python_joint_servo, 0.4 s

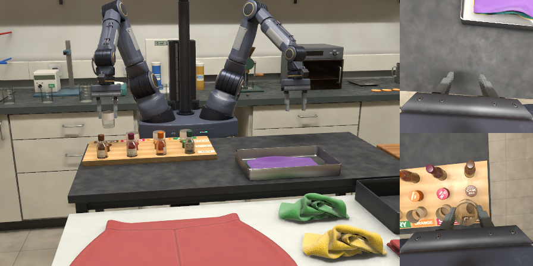R joints 16 -2 -3 120 -21 46 -8, 353 -349 156, 19 0 -98, -1 -100 0, 48. L joints -21 3 -55 111 -11 49 -29, 355 421 157, 17 0 -99, -1 -100 0, 59. Torso joints 535. Base. Camera 2005 -223 550, -95 14 -28, 15 99 -1
right.servo_j([0.281, -0.035, -0.055, 2.094, -0.360, 0.807, -0.144])
right.gripper.move(0.048)
left.servo_j([-0.375, 0.057, -0.954, 1.932, -0.194, 0.848, -0.510])
left.gripper.move(0.059)
torso.move(0.535)
base.move(0.000, 0.000, 0.000)

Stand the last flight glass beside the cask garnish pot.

right.servo_j([0.356, -0.009, -0.145, 2.201, -0.354, 0.636, -0.269])
right.gripper.move(0.046)
